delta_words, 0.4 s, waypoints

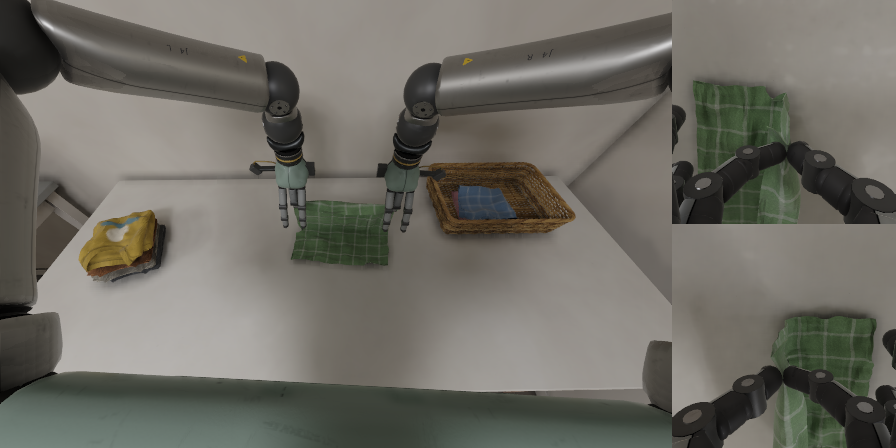R 152 469 434, 0 100 7, -4 7 -100, 0, tips 0 -10 143, 23 78 145, 0 6 144, -23 78 145. L -103 470 447, 0 100 7, 5 -7 100, 0, tips 0 11 144, 23 -78 145, 0 -6 144, -23 -77 145. Base. Camera 612, 0 79 61, 100 0 0

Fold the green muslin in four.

R up 3 near 4 tipaway 1t500507497i500500500m500489495r500501500 L right 1 up 3 near 4 tipaway 1 open 1t500492496i500500500m500510496r500500500 B500500500
